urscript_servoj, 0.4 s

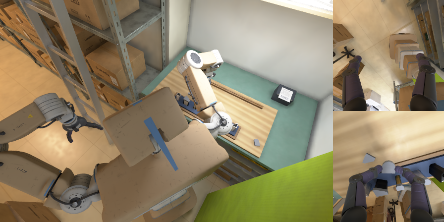R joints 112 -1 113 97 65 18 -14, 361 -488 118, 1 0 -100, -99 -14 -1, 28, tips 0 -22 146, 0 22 146. L joints 132 39 -104 122 -84 34 -99, 318 259 255, 0 0 -100, 0 -100 0, 126, tips 0 75 146, 0 -74 147. Torso joints 543. Base. Camera -142 41 979, 47 -24 -85, -45 -89 0
servoj([1.9528, -0.0192, 1.9670, 1.6944, 1.1412, 0.3109, -0.2386]) # right
rq_move(198) # right
set_thumb([0.000, -0.022, 0.146]) # right
set_index([0.000, 0.022, 0.146]) # right
servoj([2.3107, 0.6804, -1.8229, 2.1369, -1.4595, 0.5857, -1.7230]) # left
rq_move(0) # left
set_thumb([0.000, 0.075, 0.146]) # left
set_index([0.000, -0.074, 0.147]) # left
set_torso([0.543])
set_base([0.000, 0.000, 0.0000])

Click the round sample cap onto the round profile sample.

servoj([1.9684, -0.2591, 2.0294, 1.6789, 1.1805, 0.3218, -0.2147]) # right
rq_move(229) # right
set_thumb([0.000, -0.013, 0.143]) # right
set_index([0.000, 0.007, 0.141]) # right
servoj([2.3112, 0.6821, -1.8224, 2.1385, -1.4591, 0.5858, -1.7226]) # left
